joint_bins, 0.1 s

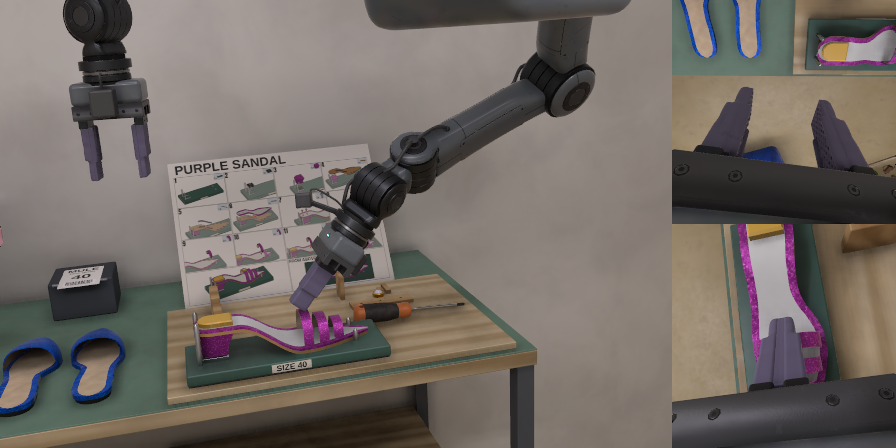R joints 23 39 -74 103 -14 -32 -137, 375 -25 102, 37 53 -76, 82 -57 0, 0. L joints 104 30 -117 96 -69 9 -70, 509 175 335, 1 -1 -100, -71 -71 0, 56. Torso joints 664. Base. Camera -415 716 504, 67 -70 -25, -74 -67 -7

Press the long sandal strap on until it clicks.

129 130 129 133 126 126 130 109 128 128 128 128 128 128 128 152 128 128 128 128
